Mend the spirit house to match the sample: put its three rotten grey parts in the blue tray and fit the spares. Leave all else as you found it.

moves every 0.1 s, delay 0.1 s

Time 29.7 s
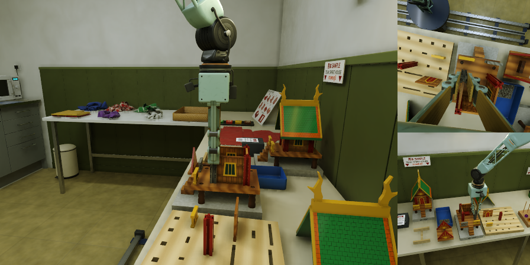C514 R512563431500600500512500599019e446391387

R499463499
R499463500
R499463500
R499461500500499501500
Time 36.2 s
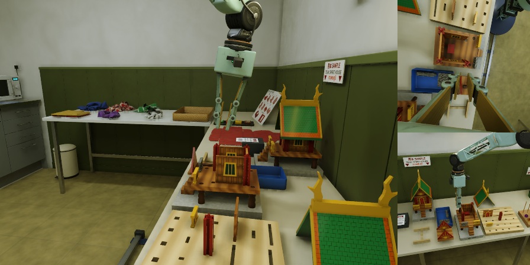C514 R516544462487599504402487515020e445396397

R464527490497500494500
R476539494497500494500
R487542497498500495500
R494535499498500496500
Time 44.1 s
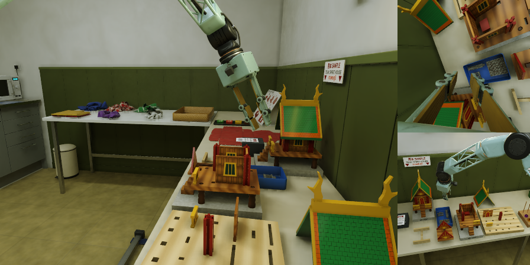C514 R553544470539591484433540562040e447406412

R474505447504516506500
R474507446504516506500
R473508447504516506500
R474508447504517506500
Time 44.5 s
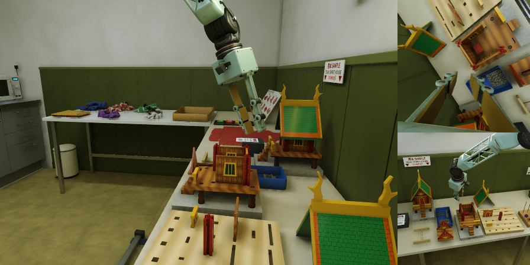C514 R544546451531594484445532577040e445398402

R474509447505517506500
R474509447505516506500
R474509446505516506500
R474509447504516506500
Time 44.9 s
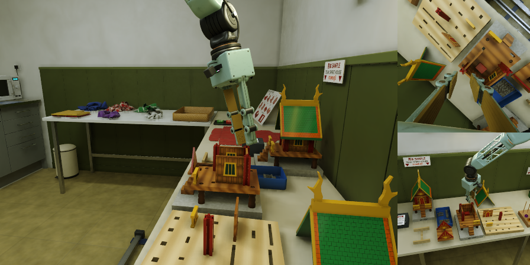C514 R532549427521597486464521591040e442388386

R474509447504516506500
R474508448504516505500
R474509447505516505500
R473510447505516506500
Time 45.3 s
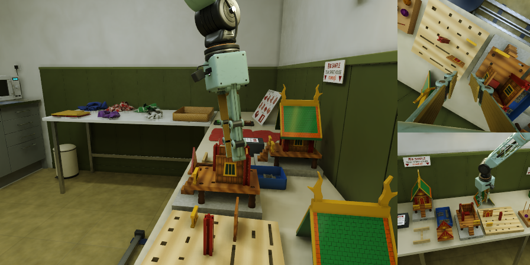C514 R523553407514598489482513598040e441384376

R474512448505516506500
R475514450504516505500
R477518453504515505500
R480521460504513505500
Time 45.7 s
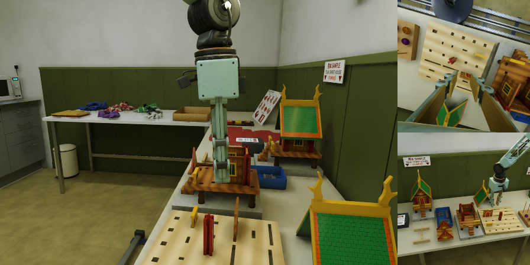C514 R513558386506600496504504600040e440380362

R487521473502510504500
R493516487500506502500
R497510496499503502500
R500505498
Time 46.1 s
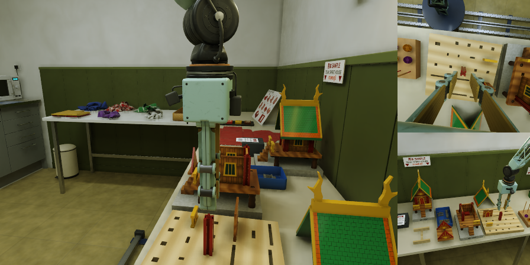C514 R506566373501600501520499598040e446382355

R501502499
R500501500500500500500
hold
hold
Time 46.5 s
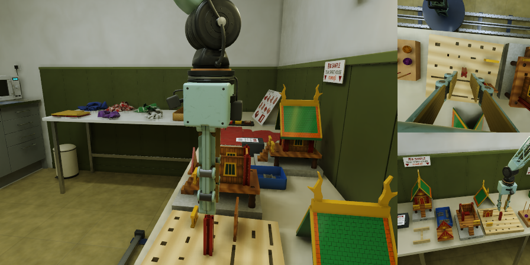C514 R507567373500600500520500598040e446382356

R500508501
R499517501
R500524501
R500524500
